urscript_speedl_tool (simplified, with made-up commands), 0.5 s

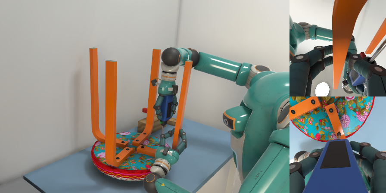R 104 390 1027, -3 100 -1, 68 2 74, 36, tips 0 -25 145, 12 27 146, -12 28 147. L 162 453 996, 40 -47 78, -90 -4 43, 13, tips 0 17 145, 12 -13 146, -12 -13 146. Base. Camera 663, 2 30 95, 100 -7 0

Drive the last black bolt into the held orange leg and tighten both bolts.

right: speedl(in_tool([0.000, 0.000, 0.007, 0.01, -0.02, 0.00]), a=5)
right: rq_move(214)
right: set_thumb([0.000, 0.000, 0.000])
right: set_index([0.000, 0.000, 0.000])
right: set_middle([0.000, 0.000, 0.000])
left: speedl(in_tool([0.000, 0.000, 0.000, 0.00, 0.00, 0.00]), a=5)
left: rq_move(255)
left: set_thumb([0.000, 0.000, 0.000])
left: set_index([0.000, 0.000, 0.000])
left: set_middle([0.000, 0.000, 0.000])
set_base([0.000, 0.000, 0.000])
